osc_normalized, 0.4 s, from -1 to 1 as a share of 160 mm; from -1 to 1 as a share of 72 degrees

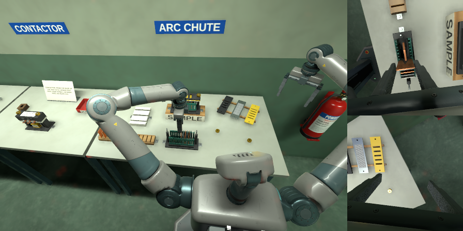R 602 -360 277, 0 0 -100, -58 -81 0, 128. L 439 239 175, 0 0 -100, 100 -1 0, 50. Base. Camera -168 157 923, 67 13 -73, 13 -99 -6

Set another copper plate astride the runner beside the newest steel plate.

[0.000, 0.000, 0.000, 0.000, 0.000, 0.000, -1.00, 0.002, -0.004, -0.056, 0.000, 0.000, 0.000, 0.37, 0.000, 0.000, 0.000]
